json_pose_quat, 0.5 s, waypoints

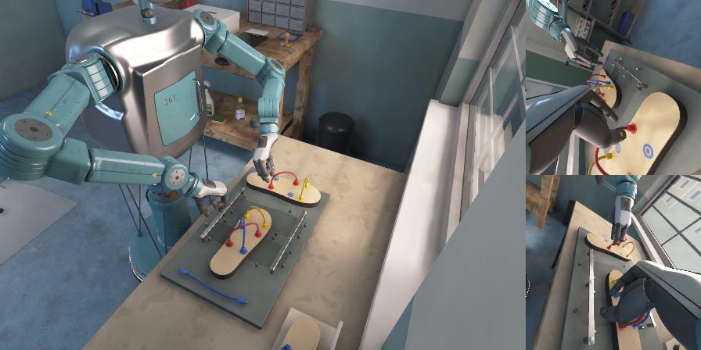R 399 -210 104, 0 0 -100, 57 82 0, 13, tips 15 27 124, 15 67 126, 6 44 74. L 462 20 88, 39 -1 -92, -2 100 -2, 10, tips 15 -29 124, 15 -64 125, 7 -44 74. Base. Camera 806 -745 817, -33 68 -65, 89 46 3
{"right": {"position": [0.399, -0.210, 0.104], "rotation": [0.001, -0.299, -0.954, 0.000], "gripper": 0.013, "thumb": [0.015, 0.027, 0.124], "index": [0.015, 0.067, 0.126], "middle": [0.006, 0.044, 0.074]}, "left": {"position": [0.462, 0.020, 0.088], "rotation": [0.199, -0.012, 0.980, -0.009], "gripper": 0.010, "thumb": [0.015, -0.029, 0.124], "index": [0.015, -0.064, 0.125], "middle": [0.007, -0.044, 0.074]}, "base": [0.000, 0.000, 0.000]}

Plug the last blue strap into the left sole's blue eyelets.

{"right": {"position": [0.405, -0.376, 0.085], "rotation": [0.000, 0.000, -1.000, 0.001], "gripper": 0.014, "thumb": [0.015, 0.026, 0.124]}, "left": {"position": [0.505, 0.096, 0.163], "rotation": [0.288, 0.181, 0.938, -0.062], "gripper": 0.009, "middle": [0.007, -0.043, 0.074]}}
